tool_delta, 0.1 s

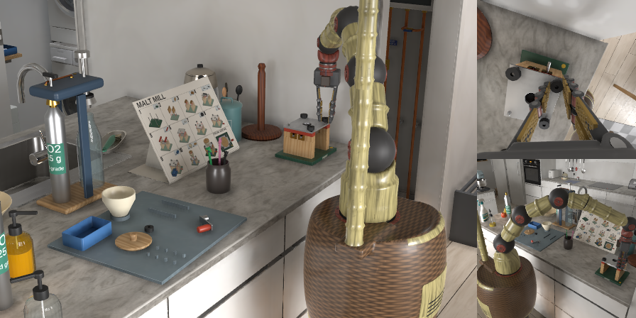R 323 844 2597, 0 100 0, 96 0 -27, 26. Base. Camera 990, 0 36 93, 100 0 0

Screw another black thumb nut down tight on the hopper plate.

R500500500500500554493 B500500500
